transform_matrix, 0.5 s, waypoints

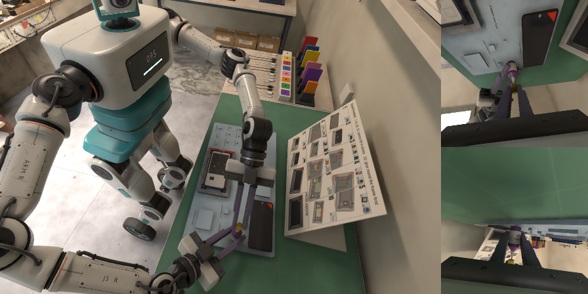R 535 -263 839, 46 81 -36, -87 50 0, 29. L 534 -259 914, 12 -69 -71, 99 17 0, 16. Base. Camera 530 -504 1505, -18 62 -77, 93 35 6
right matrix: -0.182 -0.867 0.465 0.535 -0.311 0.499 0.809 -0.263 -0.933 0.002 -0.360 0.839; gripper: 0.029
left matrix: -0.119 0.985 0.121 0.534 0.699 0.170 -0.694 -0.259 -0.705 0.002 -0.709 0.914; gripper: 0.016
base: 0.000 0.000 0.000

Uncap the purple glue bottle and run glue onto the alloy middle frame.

right matrix: -0.182 -0.866 0.465 0.535 -0.312 0.499 0.808 -0.263 -0.933 0.002 -0.361 0.839; gripper: 0.028
left matrix: -0.121 0.985 0.122 0.534 0.698 0.172 -0.695 -0.258 -0.706 0.001 -0.708 0.928; gripper: 0.010
